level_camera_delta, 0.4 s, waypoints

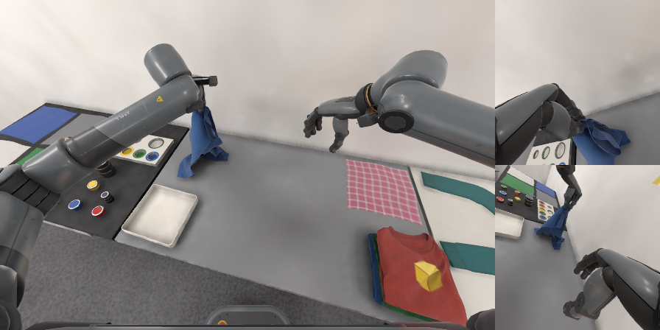R 193 352 383, 0 100 -1, -58 1 81, 57, tips 16 10 123, 27 84 125, 6 84 125, -16 84 121. L -148 364 551, 4 99 13, 7 13 -99, 0, tips 15 -38 123, 24 -51 125, 6 -53 125, -13 -48 121. Base. Head 0 50. Camera 1444, 0 77 64, 100 0 0

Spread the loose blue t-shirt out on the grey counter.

R500499500t500500500i500500500m500500500r500500500 L500499501t507465482i498523489m500511495r499500500 B500500500
